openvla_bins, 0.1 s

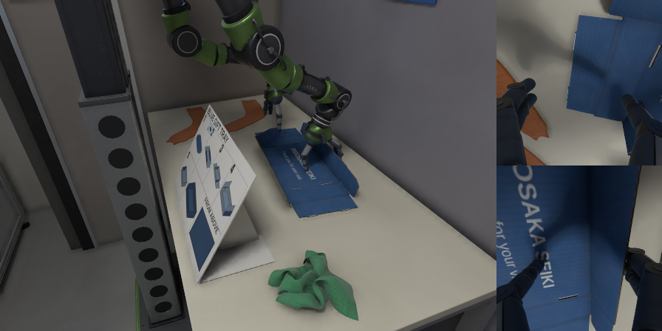R 256 -13 1119, 24 79 56, 94 -34 8, 99, tips 0 -59 145, 12 58 147, -12 58 146. L 104 -192 1341, 0 79 61, 28 59 -76, 120, tips 0 69 145, 12 -68 147, -12 -68 147. Base. Camera 625, -4 -85 -53

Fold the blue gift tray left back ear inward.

128 128 128 128 128 128 172 128 128 128 128 128 128 128 128 128 137 122 131 128 122 124 243 128 128 128 128 128 128 128 128 128 128 128 128
